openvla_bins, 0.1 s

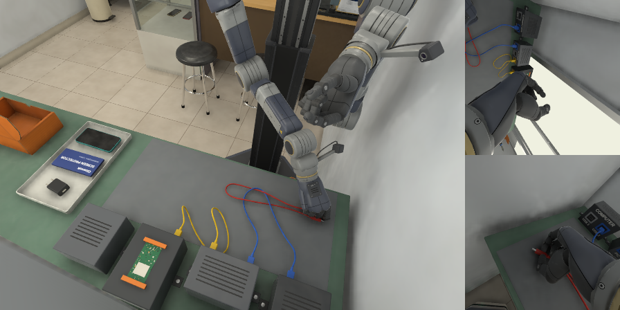R 260 169 781, 18 57 80, 24 76 -60, 0, tips 17 37 105, 20 56 108, 6 44 66, -9 40 59, -21 40 53. L 127 -79 403, -77 25 -58, 5 -89 -45, 8, tips 15 -30 124, 16 -64 125, 6 -44 74, -10 -41 66, -21 -40 59. Base. Camera 706, 3 -62 -78

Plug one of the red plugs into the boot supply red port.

128 128 128 128 128 128 1 128 130 127 128 126 126 128 128 128 128 128 128 128 128 128 128 128 128 128 128 128 22 128 128 128 128 128 128 128 128 128 128 128 128 128 128 128 128 128 128
